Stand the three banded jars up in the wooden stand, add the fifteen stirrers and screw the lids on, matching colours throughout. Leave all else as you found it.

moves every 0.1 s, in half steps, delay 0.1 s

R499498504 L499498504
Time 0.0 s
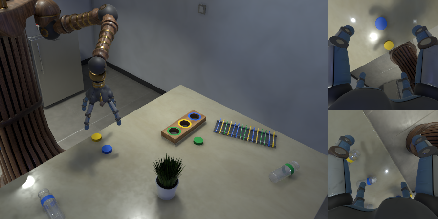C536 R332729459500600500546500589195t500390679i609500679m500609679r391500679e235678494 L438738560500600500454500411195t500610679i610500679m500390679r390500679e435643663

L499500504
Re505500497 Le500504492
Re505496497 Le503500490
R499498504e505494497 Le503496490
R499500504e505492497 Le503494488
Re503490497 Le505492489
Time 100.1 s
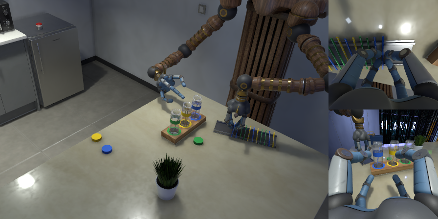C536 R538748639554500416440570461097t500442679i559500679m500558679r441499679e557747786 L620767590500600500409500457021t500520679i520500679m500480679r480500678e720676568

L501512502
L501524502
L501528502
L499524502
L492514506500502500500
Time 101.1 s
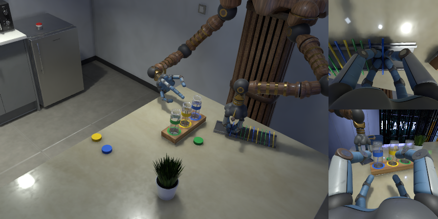C536 R538748639554500416440570461097t500442679i559500679m500558679r441499679e557747786 L618774591500600500409500458017t500518679i519500679m500481679r481500679e717681569

Lt500498499i499500499m500502499r501500499
Lt500496498i494500497m500506497r505500497
Lt500492495i490500494m500510494r510500494
Lt500491495i488500494m500511494r512500494
Li490502495m499509495
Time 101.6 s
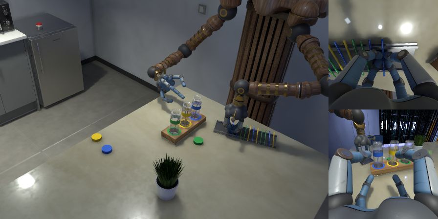C536 R538748639554500416440570461097t500442679i559500679m500558679r441499679e557747786 L618775591500600500409500458008t500514677i514498677m501486677r486502676e717682569

Lr508498496
L501494502i491503495m498509495
L501486502i491504495r507497496
L499466504495502503500
L497440505489504510500
L492414506481506516500
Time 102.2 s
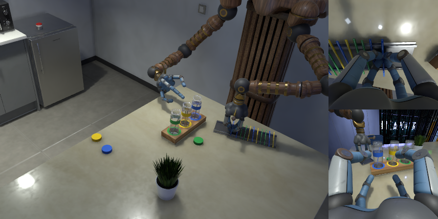C536 R538748639554500416440570461097t500442679i559500679m500558679r441499679e557747786 L617770591498600497409497459007t500513677i514499677m501486677r487502676e719678568

L485394510472510520500
L473384516465512522500
L456382519462512525500i491505494r507496496
L441388522460514527500
L429396525460514527500
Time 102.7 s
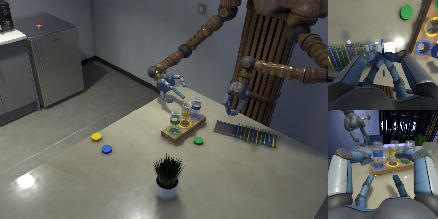C536 R538748639554500416440570461097t500442679i559500679m500558679r441499679e557747786 L609740594476592470409468473007t500513677i514499677m501486677r487501676e715662566

L418404528458512524500i491506495m497508495r507496496
L406414533457510524500
L398428535457510524500
L391442537457510524500
L393460536457508522500
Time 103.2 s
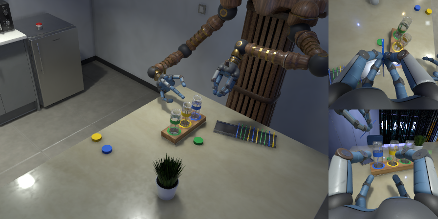C536 R538748639554500416440570461097t500442679i559500679m500558679r441499679e557747786 L580715601451564440419442504007t500514677i514499677m501486677r487501676e684651569

L405480531462506519500
L427496524469506517500
L454506517479504511500
L477508508488502507500i491507495m496508496r507495496
L493504502495502503500
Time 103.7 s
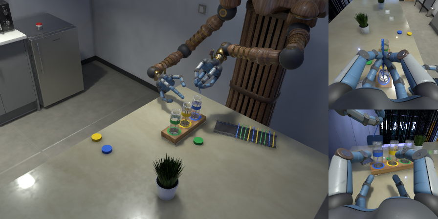C536 R538748639554500416440570461097t500442679i559500679m500558679r441499679e557747786 L561713607443541429427435522007t500514677i514499677m501486677r487501676e661652577

hold
hold
hold
L499504496
L498512491498500501500
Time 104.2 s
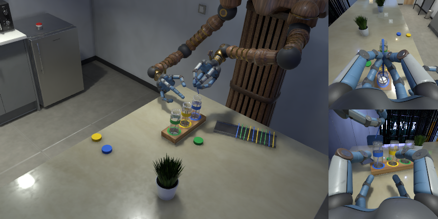C536 R538748639554500416440570461097t500442679i559500679m500558679r441499679e557747786 L561713607442541429427436523008t500514677i514500677m501486677r487501676e661652577

L500526492
L503538497498500501500
L509546506
L513546514t501494497i493504496m496506497r505496497
L513536514t500498499i498502499m499502499r502499499
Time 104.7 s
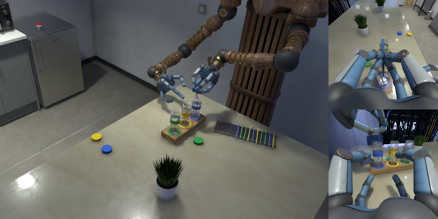C536 R538748639554500416440570461097t500442679i559500679m500558679r441499679e557747786 L561724606442539429427435524008t500514677i514499677m501486677r487501676e658658578

L510524509t500501500i501500500m500499500r499500500
L507510504t500501500i501500500m500499500r499500500
Lt500502500i502501500m500498500r498499500
Lt500502500i502501500m500498500r497499500
Lt500504500i504501500m499496500r496499500
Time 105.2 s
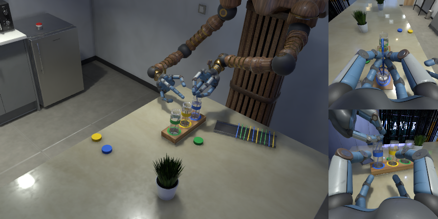C536 R538748639554500416440570461097t500442679i559500679m500558679r441499679e557747786 L562727608442539429427435524013t500516678i517499677m502484677r484501676e658661578

hold
Lt500503500
Lt500503500i502500501m499497501r497500501
Lt500503501i502500501r497500502
Lm500497501r497499502
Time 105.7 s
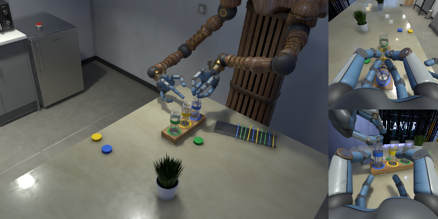C536 R538748639554500416440570461097t500442679i559500679m500558679r441499679e557747786 L562727608442539429427435524022t500521678i521499678m500480678r480501677e658661578

Li502500501m500498501
hold
hold
Lr499500500
Lt500502500i502501500m500498500r497500500
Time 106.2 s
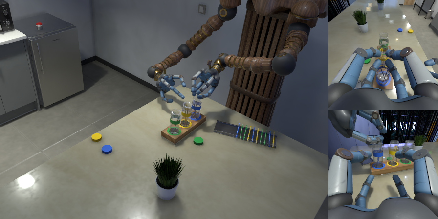C536 R538748639554500416440570461097t500442679i559500679m500558679r441499679e557747786 L562727608442539429427435524027t500523679i523500679m500477679r477500678e658661578

hold
Lm500498500
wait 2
L508492502
L515488504504500499500t500497500i498500500m500502500r502500500
L533490500512498495500t500498499i498500499m500502499
L552498493519496492500t500495498i494500497m500507497r506500497
